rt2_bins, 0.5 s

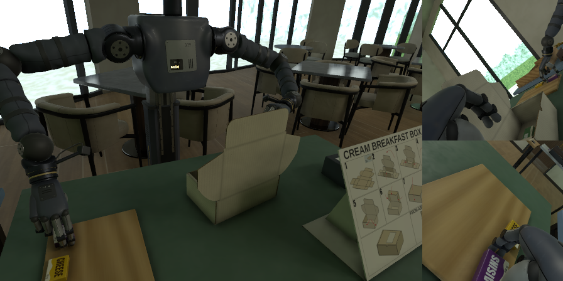R 444 -492 807, 0 0 -100, 100 1 0, 59, tips 16 11 124, 23 86 126, 7 84 125, -10 40 66, -21 39 59. L 419 180 941, 26 -66 -71, -26 66 -71, 27, tips 15 -26 124, 24 -67 125, 7 -68 125, -10 -40 66, -22 -39 60. Base. Camera 1042 -454 1311, -75 49 -44, 53 85 3

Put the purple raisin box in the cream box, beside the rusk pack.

0 128 127 130 128 128 128 104 128 125 128 128 126 128 127 131 128 128 128 128 128 128 128 128 128 128 128 128 128 184 128 128 128 128 128 128 128 128 128 128 128 128 128 128 128 128 128 128
